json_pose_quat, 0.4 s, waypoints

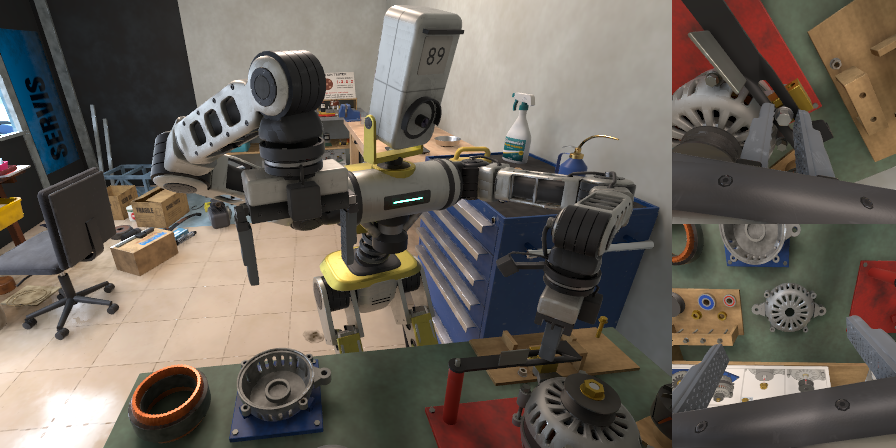R 401 -319 359, 0 0 -100, 0 100 0, 110. L 476 57 156, 0 1 -100, -50 86 1, 20. Base. Camera 786 -406 594, -86 30 -42, 34 94 -3
{"right": {"position": [0.401, -0.319, 0.359], "rotation": [0.000, 0.000, 1.000, 0.000], "gripper": 0.110}, "left": {"position": [0.476, 0.057, 0.156], "rotation": [0.001, 0.261, -0.965, -0.004], "gripper": 0.020}, "base": [0.000, 0.000, 0.000]}

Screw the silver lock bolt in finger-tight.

{"left": {"position": [0.476, 0.057, 0.157], "rotation": [0.000, 0.669, -0.743, -0.003]}}
